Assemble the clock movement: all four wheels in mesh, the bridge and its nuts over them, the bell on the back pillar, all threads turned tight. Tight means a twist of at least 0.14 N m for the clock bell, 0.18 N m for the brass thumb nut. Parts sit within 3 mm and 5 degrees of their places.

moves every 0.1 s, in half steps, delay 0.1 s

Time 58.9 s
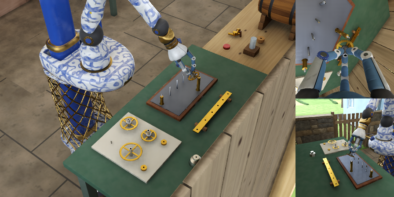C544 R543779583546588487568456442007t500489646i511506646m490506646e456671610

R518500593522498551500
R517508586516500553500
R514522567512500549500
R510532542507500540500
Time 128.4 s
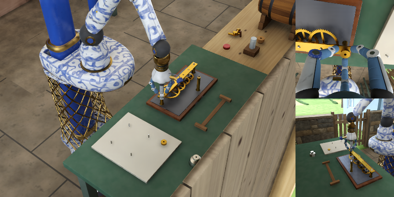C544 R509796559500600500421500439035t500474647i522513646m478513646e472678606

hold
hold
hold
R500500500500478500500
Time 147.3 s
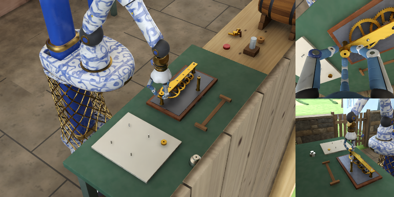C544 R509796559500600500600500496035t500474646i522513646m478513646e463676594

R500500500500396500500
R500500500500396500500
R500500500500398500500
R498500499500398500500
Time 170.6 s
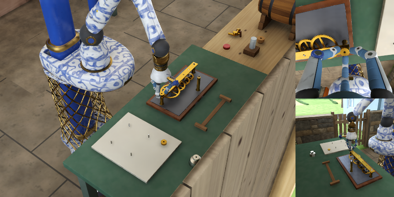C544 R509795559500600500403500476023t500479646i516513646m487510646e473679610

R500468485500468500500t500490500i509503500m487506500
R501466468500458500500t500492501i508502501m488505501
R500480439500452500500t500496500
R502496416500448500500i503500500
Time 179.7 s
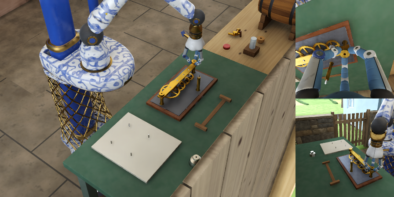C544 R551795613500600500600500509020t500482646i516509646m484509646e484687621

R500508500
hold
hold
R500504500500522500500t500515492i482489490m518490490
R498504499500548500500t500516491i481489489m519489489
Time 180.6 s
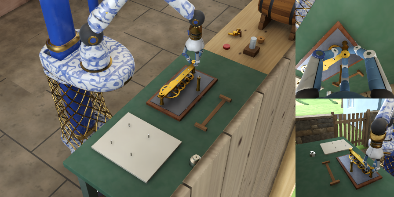C544 R551796613500600500587500451019t500483645i516508646m485510645e484688626

R501504498500606500500
R499504497500604500500i480490489m517487489
R499504497499604502500
R499504497499606502500
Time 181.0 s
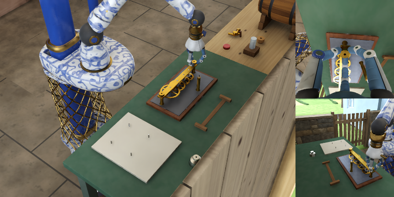C544 R551796613500600500527500404019t500482645i516508646m486509645e485690632

R499504497500606500500
R499504497500606500500e504518537
R499504497500606500500i480491489
R499504497499606502500
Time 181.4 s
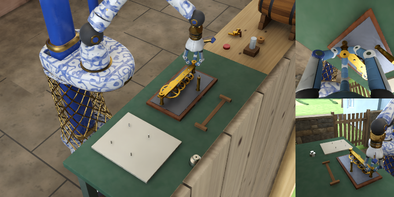C544 R551796613500600501451500413019t500482646i516508646m485508645e485693639

R499504497499606502500
R499504497498606499500
R499504497498606499500
R499504497499598502500
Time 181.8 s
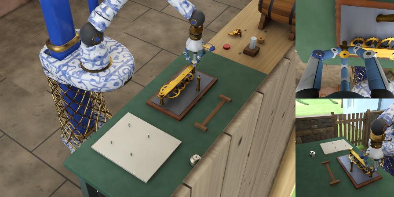C544 R551796613501600500404501474019t500482646i515508645m484508645e486697645

R500504496499562502500
R498504495500524500500
hold
R499504497
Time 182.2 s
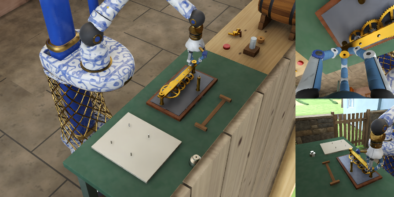C544 R551796613500600500401500511019t500482645i514509645m483508646e486698647

Rt500512495i487492493m515492492
R499502497499498502500t500504498i495497498m506497498
R498502499499490502500t500499500i501500500m499500500
R498500499500470500500t500499500m499500500e498498499
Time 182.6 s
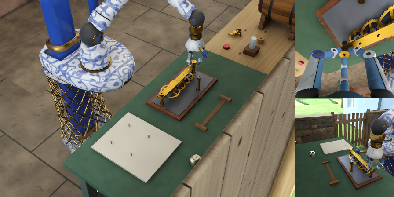C544 R551796613500600500401500510020t500482646i514509645m483508646e486698647

R497498501500448500500t500499500i501501500m499501500
R499498502500424500500t500498500i502501500m499502500
R499496502500404500500t500498500i503501500m498502500
R499496502500394500500t500498499
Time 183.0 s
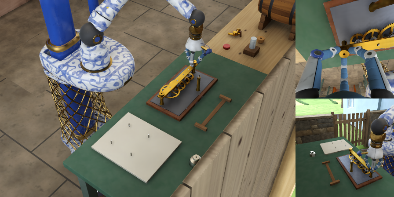C544 R551796613500600500404500473025t500478646i516511646m481509646e486697645

R500498500500392500500t500499500i503501500m498501500
R500500500500392500500m499501500
R500500500500394500500t500499500i502501500m499502500
R500500500502392501500t500499500e499488471
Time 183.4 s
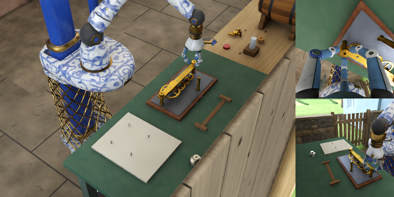C544 R551796614500600500462500407030t500477646i520512646m479510646e485691636

R501500498502392501500t500498501i502501501
R500500500500392500500
R500500500500394500500m500501501
R500500500500392500500m500501500
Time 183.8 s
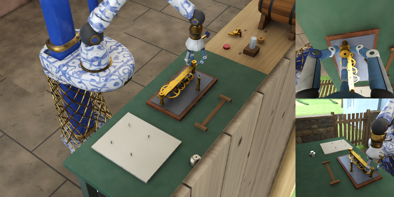C544 R550796613500600499542500409034t500475647i521513647m478512646e484689630

R500498500502392501500
R500498500502392501500
R500498500500392500500e500494476
R500500500500394500500
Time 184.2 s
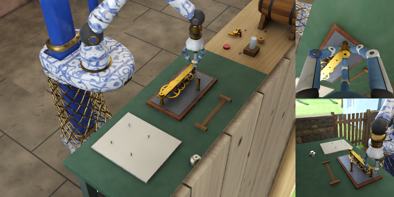C544 R551796613500600500595500468034t500475647i522513647m478513646e484687623

R500500500500392500500
R500500500500392500500
R500500500500392500500
R500498500500392500500
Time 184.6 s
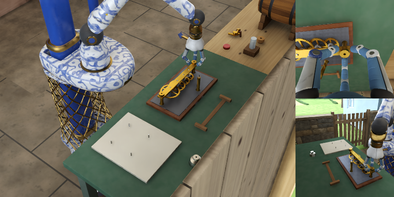C544 R551796613500600499588500547034t500475647i522513647m478513646e484686617

R500498500500392500500
R500500500500394500500e499500478
R500500500500394500500
R500500500500392500500
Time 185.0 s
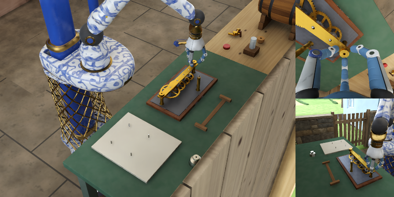C544 R551796613500600500526500597034t500475647i522513647m478513646e484686611

R500498500500394500500
R500498500500394500500
R499500502500392500500
R500500500500392500500e500504476
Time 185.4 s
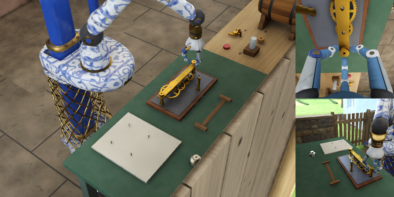C544 R551796613500600500448500585034t500475647i522513647m478513646e484687604

R500500500500394500500
R500502500500394500500
R500502500501398498500
R498500499501438498500
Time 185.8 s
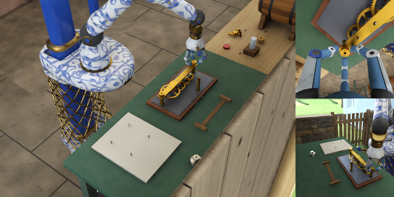C544 R551796613500600500405500530034t500475647i522513647m478513646e484688600

R498500499500480500500
hold
hold
R498500499t500503500i498498500m502499500
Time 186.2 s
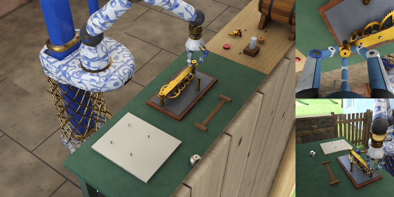C544 R551796613500600500400500503034t500475647i522513647m478513646e484689597

R496500498500502500500t500505500i496497500m504498500
R496500498500504500500t500505500i496497500
R499500497500504500500t500505500i495497500m504498500
R500500500500506500500t500501500i495497500m504498501
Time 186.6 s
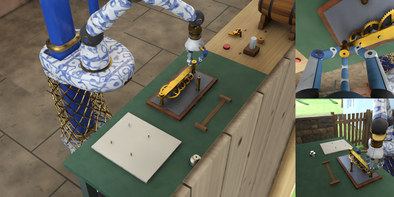C544 R550796613500600500400500505025t500479647i517510647m482511646e484688597

R500500500500512500500t500500499i495497499m504498500
R500500500500526500500i500500499m504497500
R500500500500544500500t500505498i495498498m504497498
R500500500500570500500t500511496i487494494m511493494
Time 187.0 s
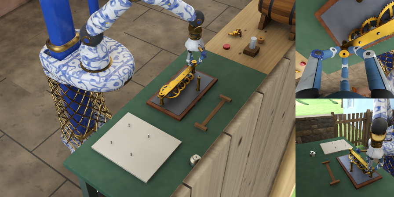C544 R550796613500600500403500525022t500479647i517509647m485509647e484688599

R500500500500590500500t500515494i482491491m515490491
R500498500500600500500i483491490m516490490
R500498500500604500500t500515493i481489489m518489489e500494535
R500500500502608501500t500517492i479488487m520487487
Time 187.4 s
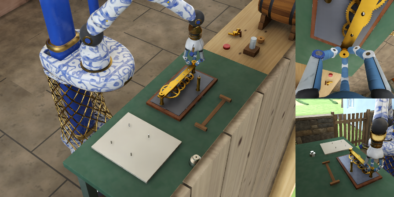C544 R550796613500600500444500583019t500481646i515508646m485509646e484687605

R500498500502610501500m521487486
R500498500500610500500
R500500500499608502500i479488487
R500500500499608502500
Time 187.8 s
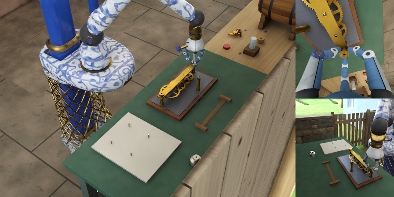C544 R551796613500600500523500597019t500481646i515508646m485509646e484686611

R500500500500608500500
R498498499500608500500
R498500499500608500500e500502535
R498500499500610500500
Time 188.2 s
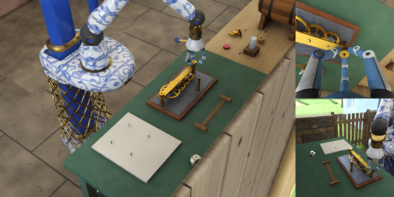C544 R551796613500600500587500549019t500481646i515508646m486509646e484687618

R497500501500608500500
R497500501500608500500
R497500501500608500500
R497500501502608501500
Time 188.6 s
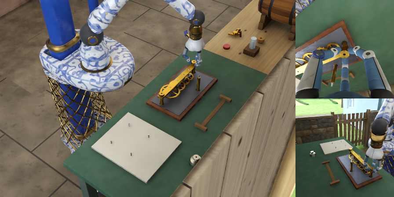C544 R551796613500600500598500480019t500482646i515508646m486510646e484687622

R497500501502610501500
R497500501500608500500e502508536
R497500501499608502500
R497500501499608502500
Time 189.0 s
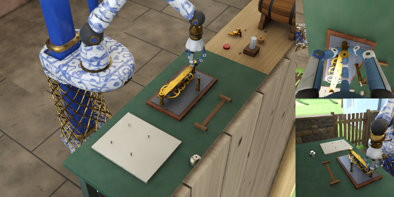C544 R551796613500600500543500410019t500482646i515509646m486510646e485690631

R497500501500608500500m520485486
R497500503500608500500
R497500503500608500500
R497500503500610500500
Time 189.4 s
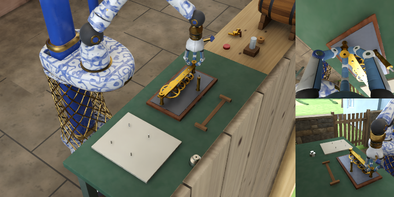C544 R551796613500600500464500407019t500482646i515509646m486509646e485692637

R498500504500608500500e503520538
R499500502499608502500
R499498502499608502500
R499500502500608500500
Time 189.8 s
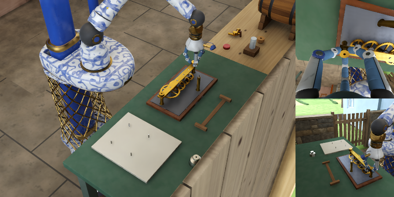C544 R551796613500600500411500454019t500482646i515508646m486509646e486695643

R497500501500602500500
R499498502500562500500i477489486
R499500502500522500500
hold
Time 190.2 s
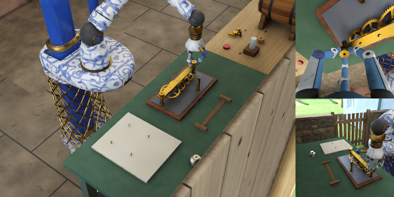C544 R551796614500600500401500511019t500481646i515509646m486509646e486699648

hold
R500498500499494502500t500512494i483491490m516489490
R500496500499488502500t500504498i494497497m506496497
R499494502500470500500t500499500i501500500m500501500
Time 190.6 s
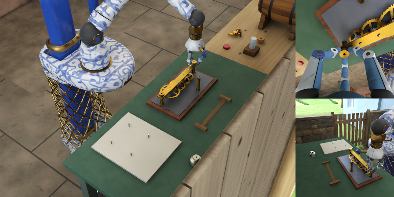C544 R551796614500600500400500508020t500481646i515509647m485509646e486699648

R499494502501448498500t500499500i501500500m499501500
R500496500500422500500t500499500i501500500m499501500e497486481
R500498500500406500500t500498500i501500500m498501500
R500500500500398500500t500495500i505502499m495503500
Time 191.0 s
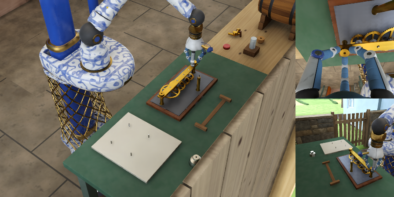C544 R551795614500600500411500455025t500479647i518511647m483510647e485695644

R498500499500396500500t500496500i505502499m495503500
R500500500500396500500
R500500500502396501500
R501500498502396501500m499500500e499490473
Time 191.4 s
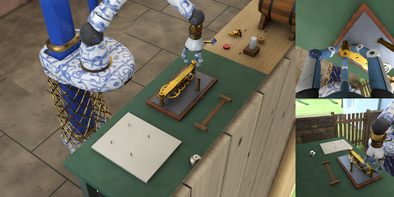C544 R551796614500600500459500409034t500475647i522513646m479513647e485692638

R501500498500396500500
R500498500500396500500
R498498499500396500500
R498500499500394500500i499500500
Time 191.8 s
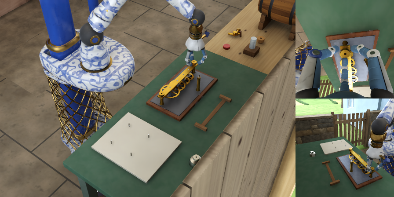C544 R551796613500600500536500407035t500475647i523513646m478513647e485690632

R500500500500396500500
R501500498500396500500
R501500498500396500500
R500498500500396500500
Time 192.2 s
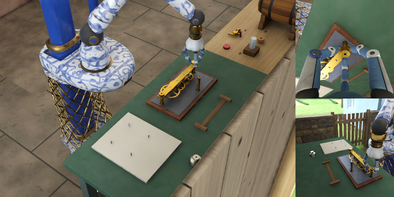C544 R551796613500600499595500470034t500475647i522513646m478512647e484687624

R499498502500398500500e499496478
R500500500500396500500
R500500500500394500500
R500498500500398500500
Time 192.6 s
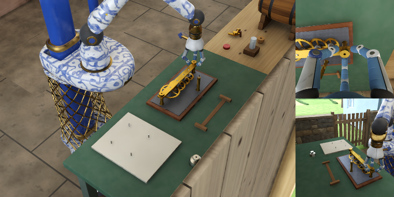C544 R551796613500600500589500546034t500475647i522513646m478512647e484686618

R500498500500398500500
R500500500500396500500
R500500500500396500500e501500478
R498500499500396500500
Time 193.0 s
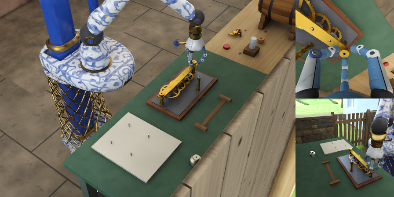C544 R551796613500600500530500595034t500475647i522513646m478512647e484686612

R498500499500396500500
R498498499500396500500
R500498500500396500500
R500500500500396500500
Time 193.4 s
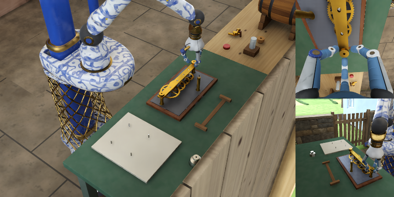C544 R550796613500600500454500589034t500475647i522513646m478512647e484687606

R498500499500396500500
R498500499501396498500e499502478
R498502499501400498500
R500502500498416499500
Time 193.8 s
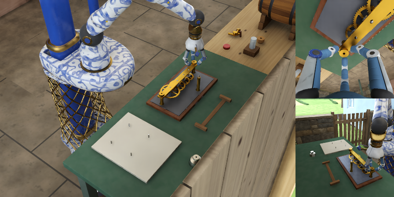C544 R550796613500600501408500539034t500475647i522513646m478512647e483687601

R500502500500440500500
R500500500500470500500
R500500500500492500500
hold
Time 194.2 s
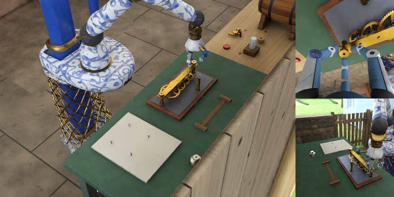C544 R550796613500600500400500503034t500475647i522513646m478512647e484688598

R500500500500500500500
Rt500503500i498498500m503499500
Rt500505500i496497500m504497500
R500500500500502500500t500505500m504497500
R500500500500504500500t500505500i496497500m504497500
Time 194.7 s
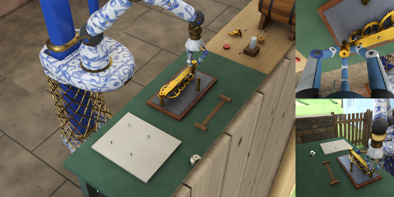C544 R550796613500600500400500503028t500478647i519511647m481511647e484688598

R500500500500504500500t500500499i496498500m505498500
R500500500500506500500t500499500i496498500m505498500
R500500500500512500500t500502499i499500499m501500499
R500500500500528500500t500509497i492495495m509495495
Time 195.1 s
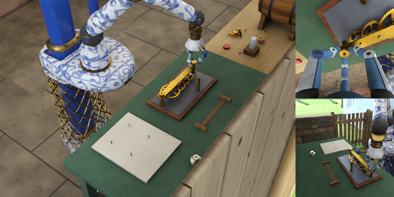C544 R550796613500600500400500509023t500479647i517509647m484509647e484688598

R500500500500546500500t500515494i484491491m516490490
R498500499500568500500t500518492i478488487m521487487
R498500499500588500500i479489488
R500500500500600500500
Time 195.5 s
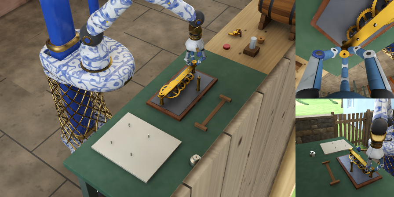C544 R550797613500600500416500555019t500481646i515508645m486509646e484687602

R500500500500606500500
R498500499502608501500i480490488
R498500499502610501500
R498500499499610502500e502498536
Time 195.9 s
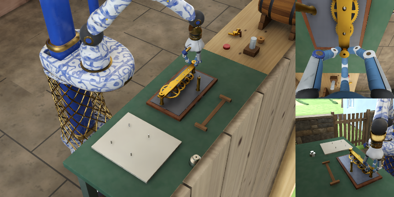C544 R551797613500600500482500598019t500482646i515509646m485509646e484687608

R500500500499608502500
R500500500500608500500
R498500499500608500500
R497500501500608500500
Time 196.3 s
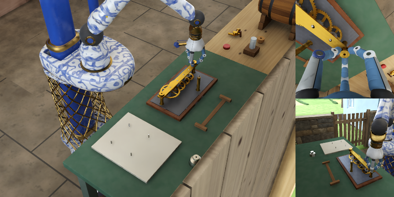C544 R551797613500600500552500586019t500482646i515509646m485509646e484686613

R497500501500608500500
R497500501502610501500
R498500499502608501500e503506534
R497500501500608500500
